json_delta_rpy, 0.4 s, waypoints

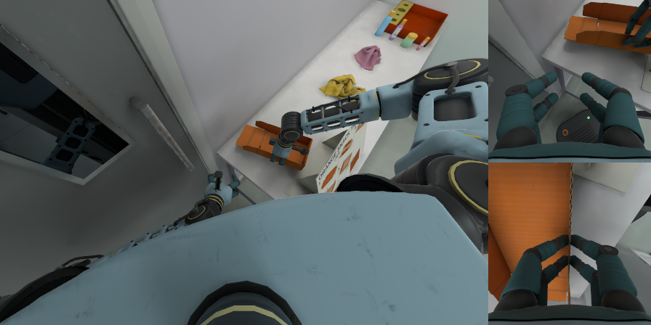R 355 -246 86, 0 1 -100, -78 63 1, 0, tips 19 -6 130, 19 6 130, -19 5 131, -19 -7 131. L 306 -12 148, 64 -37 -67, -49 -87 0, 34, tips 18 25 131, 19 -25 131, -19 -26 131, -19 25 131. Base. Head -17 66. Camera 109 -19 717, 39 -12 -91, -30 -95 0

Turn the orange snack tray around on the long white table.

{"right": {"position": {"x": -14.8, "y": -3.0, "z": 0.1}, "rotation": {"roll": -0.1, "pitch": -0.1, "yaw": 19.3}, "thumb": {"thumb_x": 0.0, "thumb_y": 13.5, "thumb_z": -6.7}, "index": {"index_x": 0.0, "index_y": -19.2, "index_z": -10.6}, "middle": {"middle_x": 0.0, "middle_y": -21.5, "middle_z": -12.2}, "ring": {"ring_x": 0.0, "ring_y": 21.5, "ring_z": -11.9}}, "left": {"position": {"x": -0.2, "y": 0.1, "z": -0.2}, "grip": 0.31, "thumb": {"thumb_x": 0.0, "thumb_y": 0.2, "thumb_z": 0.0}, "index": {"index_x": 0.0, "index_y": 0.1, "index_z": 0.1}, "middle": {"middle_x": 0.0, "middle_y": 0.8, "middle_z": -0.2}, "ring": {"ring_x": 0.0, "ring_y": -0.3, "ring_z": 0.2}}, "base": {"forward": 0.1, "left": -0.1, "turn_left": 0.0}, "head": {"pan": 0.1, "tilt": -0.1}}
